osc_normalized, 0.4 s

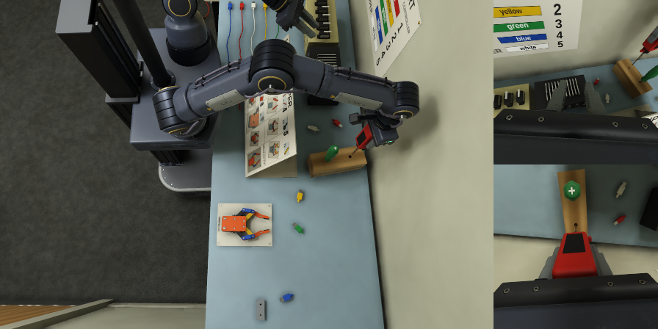R 624 -271 1050, 1 0 -100, -14 99 0, 42. L 473 63 1125, 76 -25 -61, -31 -95 0, 28. Base. Camera 257 -612 1917, 0 30 -96, 100 -3 -1

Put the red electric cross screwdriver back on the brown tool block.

[0.009, 0.008, -0.042, 0.000, 0.000, 0.000, 0.42, -0.002, -0.004, 0.001, 0.000, 0.000, 0.000, 0.48, 0.000, 0.000, 0.000]
